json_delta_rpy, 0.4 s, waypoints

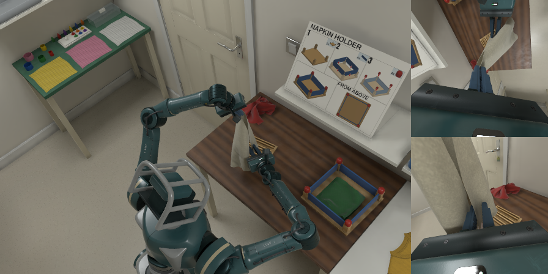R 524 70 980, 39 89 -22, 92 -40 1, 13. L 499 101 1222, 46 1 -89, -73 57 -37, 2. Base. Camera -168 -657 2369, 33 53 -78, 73 -67 -14

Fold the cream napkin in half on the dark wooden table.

{"right": {"position": {"x": -2.6, "y": -1.8, "z": -11.0}, "rotation": {"roll": -0.7, "pitch": 0.8, "yaw": 1.0}}, "left": {"position": {"x": -0.1, "y": 0.1, "z": 0.1}, "rotation": {"roll": 0.0, "pitch": 0.0, "yaw": 0.1}, "grip": 0.00}, "base": {"forward": 0.1, "left": 0.0, "turn_left": 0.0}}
